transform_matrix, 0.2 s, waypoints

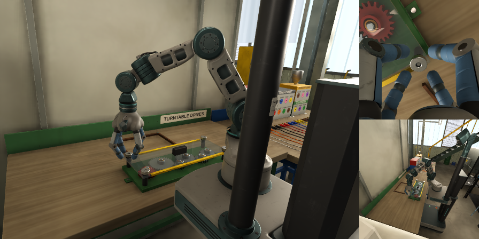R 416 218 76, 0 0 -100, 97 23 0, 47, tips 0 -33 157, 32 0 157, 0 33 158, -32 0 157. Base. Camera -290 505 443, 77 -56 -30, -57 -82 6
matrix: -0.233 0.973 -0.001 0.416 0.973 0.233 0.002 0.218 0.002 0.000 -1.000 0.076; gripper: 0.047; thumb: 0.000 -0.033 0.157; index: 0.032 0.000 0.157; middle: 0.000 0.033 0.158; ring: -0.032 0.000 0.157
base: 0.000 0.000 0.000

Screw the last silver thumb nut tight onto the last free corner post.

matrix: -0.656 0.755 -0.002 0.416 0.755 0.656 0.002 0.218 0.002 0.000 -1.000 0.076; gripper: 0.046
